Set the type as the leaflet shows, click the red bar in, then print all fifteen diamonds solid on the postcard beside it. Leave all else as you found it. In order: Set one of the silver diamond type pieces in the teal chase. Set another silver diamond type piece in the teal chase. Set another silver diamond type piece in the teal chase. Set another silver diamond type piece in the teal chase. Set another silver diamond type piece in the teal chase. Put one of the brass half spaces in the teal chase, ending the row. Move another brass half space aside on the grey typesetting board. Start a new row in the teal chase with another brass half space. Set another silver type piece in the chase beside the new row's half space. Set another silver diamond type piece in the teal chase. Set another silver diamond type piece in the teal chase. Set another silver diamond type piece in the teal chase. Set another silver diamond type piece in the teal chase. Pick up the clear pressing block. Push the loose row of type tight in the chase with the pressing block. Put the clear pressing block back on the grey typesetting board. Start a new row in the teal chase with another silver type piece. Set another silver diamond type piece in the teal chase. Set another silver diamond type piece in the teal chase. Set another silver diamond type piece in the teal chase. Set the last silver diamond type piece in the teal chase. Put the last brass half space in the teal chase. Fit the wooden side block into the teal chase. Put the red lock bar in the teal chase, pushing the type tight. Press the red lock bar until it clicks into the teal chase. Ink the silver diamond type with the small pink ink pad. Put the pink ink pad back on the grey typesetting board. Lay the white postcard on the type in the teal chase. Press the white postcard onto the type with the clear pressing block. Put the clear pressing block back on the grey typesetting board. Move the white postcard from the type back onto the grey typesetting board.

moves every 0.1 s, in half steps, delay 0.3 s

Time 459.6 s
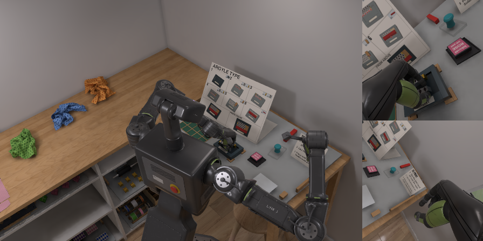C543 R592779490500600500536500593006t515531625i516562626m507544574r490540566l479539560e572772406 L522844568500600500425500434006t515469624i516440626m506456565r490459558l479459553e446769598

Lr500500503l501501504
Lr500500502
R496498503t500496499i500504499 L496496501r500501502
R494504521500506500500t500484499i500516499 L492480501e500480500
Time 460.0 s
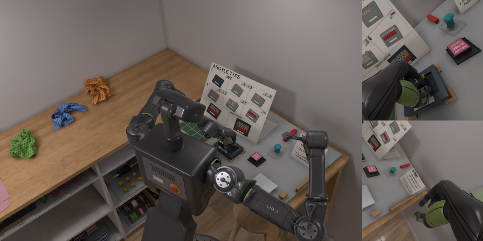C543 R592779490500600500536500593006t515531625i516562626m507544574r490540566l479539560e572772406 L522844568500600500425500434005t515468624i516438626m506457572r490459563l479461558e446769598

R489514543500512500500 L485462505e485470505
R487530563500520498500 L459454518m500500501e450466513
R484548578500526498500 L428452531r500500501e417466515
R481562587500530498500 L411442539500502500500l500500501e389456514
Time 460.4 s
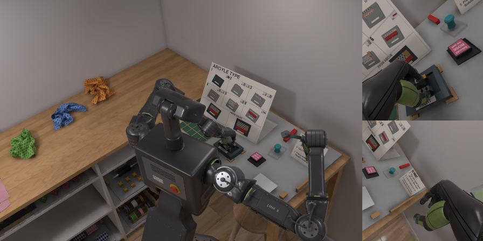C543 R592780493500600500539500592020t515523624i516571625m507544574r490540566l479539560e573772406 L521841569500600500425500434005t515468624i516438626m506457573r490460565l479461559e446767598

R482572591502532500500 L406434540m500500501e380454501
R484578588502530500500 L408428539500502500500
R484582588502530498500 L409426537
R484582588502530498500e538462609 L411422539
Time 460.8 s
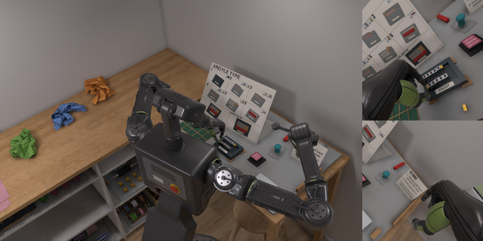C543 R589794512500600499559501581030t515515624i516578625m507544574r490540566l479539560e581762418 L504828577500600500424500434005t515468624i516438626m506457574r490460566l479461559e422757601

R484584588502530498500e532472622 L411424539500502500500
R484584588502530498500e523488636 L411424539
R483584586502530500500e513506638 L410424539500502502500
R483578584504530499500e500514636 L412424540
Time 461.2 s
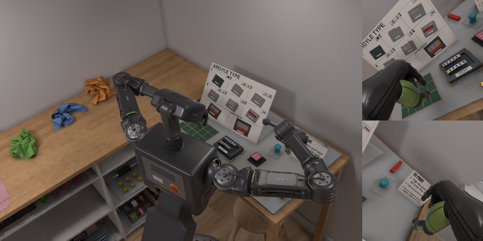C543 R586810528500600499573501568030t515515624i516578625m507544574r490540566l479539560e587756434 L487814584501600500424501435005t515468624i516438626m506457574r490460566l479461560e400752596

R484576582502530498500e491528632 L412426540500502502500
R487566574502528498500e484530615 L408426541
R487552563502524500500 L408430541500502500500
R491534550502518500500 L408434541
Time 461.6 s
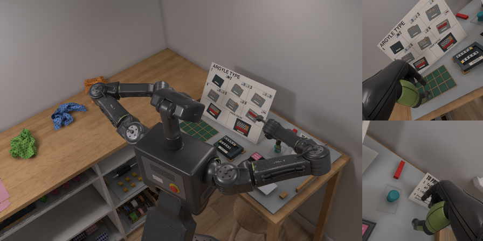C543 R583828546500600499586501551030t515515624i516578625m507544574r490540566l479539560e590755463 L468798593500600500423500436005t515468624i516438626m506457574r490460566l479461560e374755583

R493520538502514500500 L410442539
R495510519 L417454535500502502500
L428466531
R502498498 L443482525
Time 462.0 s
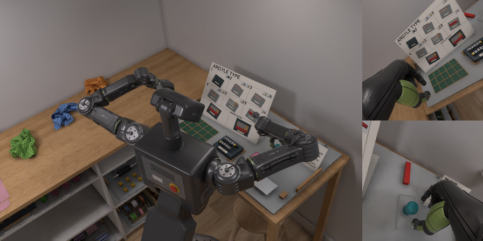C543 R581838560500600500593500536030t515515624i516578625m507544574r490540566l479539560e586761484 L448784602501600500423501437005t515468624i516438626m506457574r490460566l479461560e361765571

L459494518
L477498508
L492498501
hold
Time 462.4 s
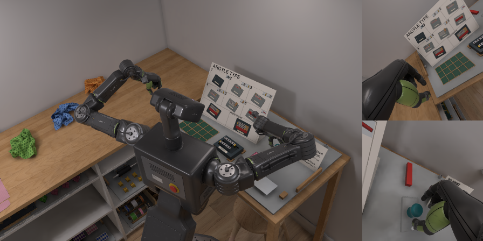C543 R580839562500600500594500534030t515515624i516578625m507544574r490540566l479539560e585763487 L433778609501600500422501437005t515468624i516438626m506457574r490460566l479461560e357770566

hold
hold
hold
R503498495
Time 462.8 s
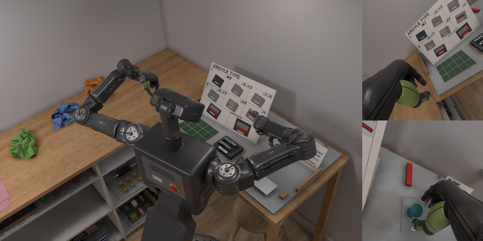C543 R580839562500600500594500534030t515515624i516578625m507544574r490540566l479539560e585763487 L431779610500600500422500437005t515468624i516438626m506457574r490460566l479461560e357771565

L503496495
R503498495
hold
hold
hold
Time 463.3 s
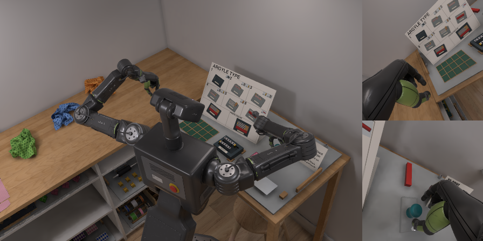C543 R581839561500600500594500534030t515515624i516578625m507544574r490540566l479539560e585763487 L432778609500600500422500437005t515468624i516438626m506457574r490460566l479461560e357771565

R498508498500502500500
R496518501500504500500
R498524500500506500500
R500522498
R499518496500502500500
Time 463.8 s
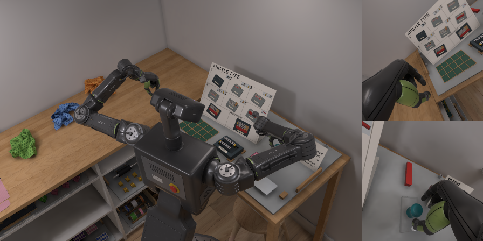C543 R581841562500600500594500533030t515515624i516578625m507544574r490540566l479539560e585764488 L432778609500600500422500437005t515468624i516438626m506457574r490460566l479461560e357771565

R499514496
R502510498
R502504498
hold
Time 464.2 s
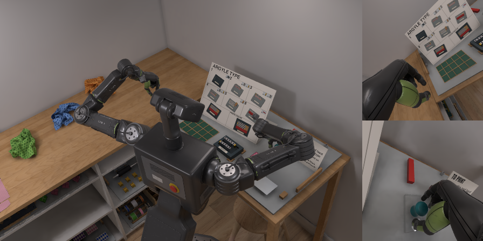C543 R580845562500600500595500531030t515515624i516578625m507544574r490540566l479539560e584766489 L432778609500600500422500437005t515468624i516438626m506457574r490460566l479461560e357771565

Rt500505500i500496500
hold
hold
Rt500504500i500497500
Ri499497500
